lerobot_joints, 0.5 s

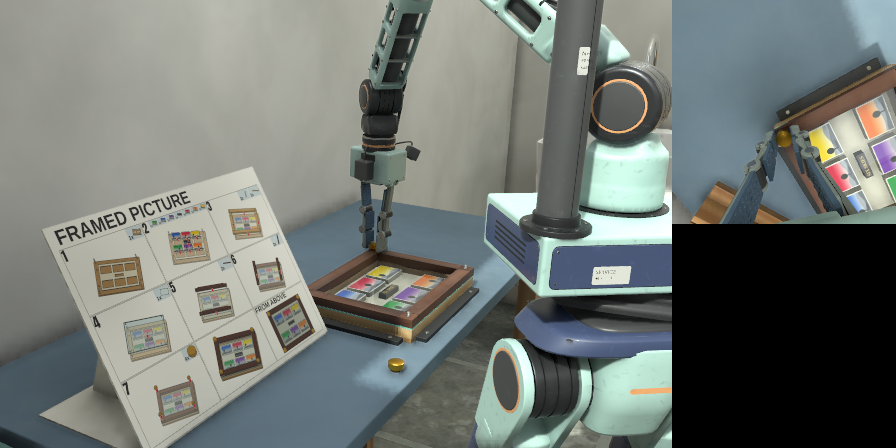R joints -51 46 -22 105 29 34 62, 432 268 64, 0 0 -100, -78 -63 0, 22. Torso joints 413. Base. Camera -940 536 516, 95 -13 -29, -13 -99 2
{"j1.pos": -51.1, "j2.pos": 45.9, "j3.pos": -22.3, "j4.pos": 105.4, "j5.pos": 28.8, "j6.pos": 34.2, "j7.pos": 61.8, "grip.pos": 16, "t1.pos": 413.5, "forward.pos": 0.0, "left.pos": 0.0, "turn_left.pos": 0.0}

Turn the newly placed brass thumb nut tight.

{"j1.pos": -56.0, "j2.pos": 48.2, "j3.pos": -28.8, "j4.pos": 105.5, "j5.pos": 36.7, "j6.pos": 36.1, "j7.pos": 85.2, "grip.pos": 8, "t1.pos": 413.1, "forward.pos": 0.1, "left.pos": 0.0, "turn_left.pos": 0.0}
